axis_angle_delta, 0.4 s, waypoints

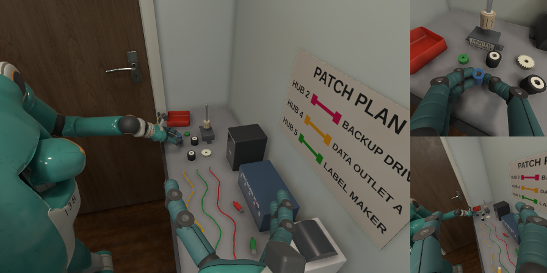R 404 -260 1165, 32 94 -7, 91 -33 -25, 126, tips 0 -75 146, 12 74 147, -12 74 147. L 482 341 794, 78 17 -61, 21 -98 0, 13, tips 0 15 146, 12 -15 147, -12 -15 146. Base. Camera 309 -419 1411, 29 73 -62, 93 -36 0

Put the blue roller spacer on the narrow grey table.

right position: 0.0 0.0 0.0
left position: 0.1 0.0 -0.8; rotation: 0.48 0.88 0.00 1.1; gripper: 0.0; thumb: 0.0 -1.0 -0.4; index: 0.0 0.8 -0.3; middle: 0.0 0.5 -0.2
base: 0.0 0.0 0.0
